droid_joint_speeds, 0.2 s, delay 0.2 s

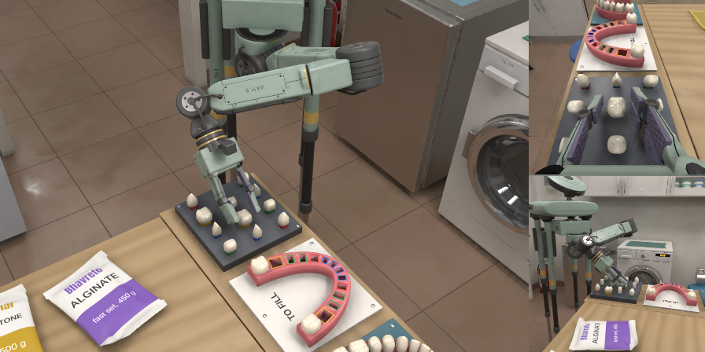R joints -50 114 83 130 110 103 -116, 706 -1 37, 58 47 -67, 62 -78 -1, 44. Torso joints 601. Base. Camera 1604 106 933, -75 -5 -66, -8 100 1

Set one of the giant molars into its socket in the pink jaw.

[0.00, 0.00, 0.00, 0.00, 0.00, 0.00, 0.00, 1.00, 0.000, 0.000, 0.000, 0.00]
